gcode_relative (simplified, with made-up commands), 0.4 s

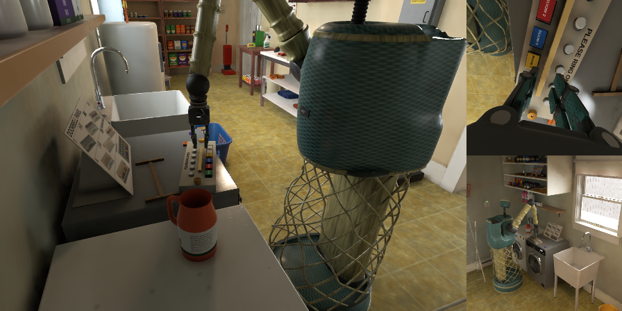R 545 -189 93, 0 0 -100, 98 -21 0, 30. Base. Camera 718 813 573, -26 -84 -47, -96 29 1

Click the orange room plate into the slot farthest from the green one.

G91 G1 X24.8 Y-108.1 Z-0.1 A-0.1 B0.1 C2.2 S30.2
